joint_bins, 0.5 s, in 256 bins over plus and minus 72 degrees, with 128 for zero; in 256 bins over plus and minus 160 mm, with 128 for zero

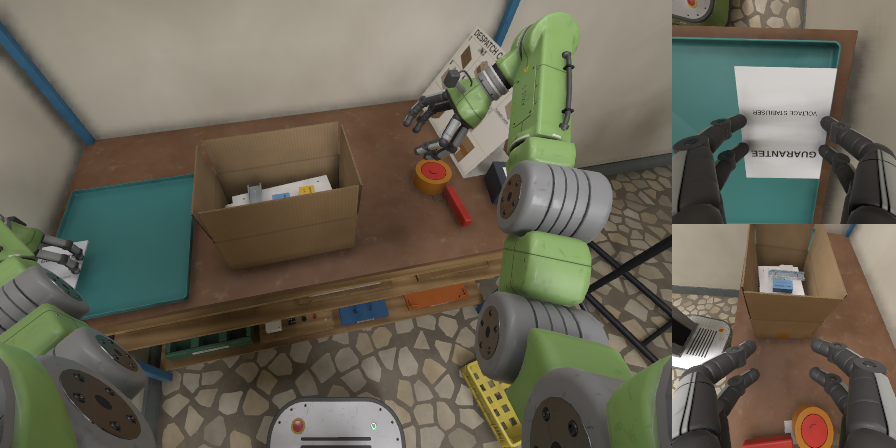R joints 15 44 55 7 105 -149 48, 640 -178 291, -2 66 -75, 97 19 14, 60, tips 19 -38 147, 18 38 146, -18 38 146, -18 -38 146. L joints 53 40 25 35 43 -124 -88, 439 662 81, 1 0 -100, -20 98 0, 82, tips 19 48 147, 18 -50 147, -18 -50 147, -18 51 147. Torso joints 658. Base. Head 0 55. Camera 107 2 734, 57 0 -82, 0 -100 0

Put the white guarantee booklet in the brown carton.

128 128 127 128 128 128 128 121 128 128 128 128 128 128 128 128 128 128 128 128 126 139 154 109 150 96 153 135 128 128 128 128 128 128 128 128 128 128 128 128 128 128 128 128 128 128
